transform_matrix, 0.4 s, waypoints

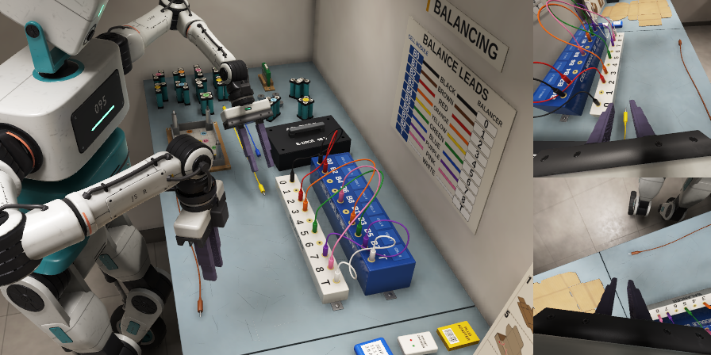R 459 -220 193, 9 0 -100, 0 100 0, 24. L 435 244 88, 43 -51 -74, -76 -65 0, 36. Base. Camera 730 -879 982, -19 75 -63, 97 25 0
right matrix: -0.996 0.000 0.090 0.459 0.000 1.000 0.001 -0.220 -0.090 0.001 -0.996 0.193; gripper: 0.024
left matrix: 0.480 -0.762 0.434 0.435 -0.567 -0.647 -0.509 0.244 0.669 -0.001 -0.743 0.088; gripper: 0.036
base: 0.000 0.000 0.000

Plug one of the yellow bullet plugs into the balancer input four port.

right matrix: -0.996 0.000 0.090 0.460 0.000 1.000 0.000 -0.220 -0.090 0.000 -0.996 0.193
left matrix: 0.486 -0.729 0.482 0.428 -0.511 -0.685 -0.519 0.247 0.709 0.006 -0.705 0.017
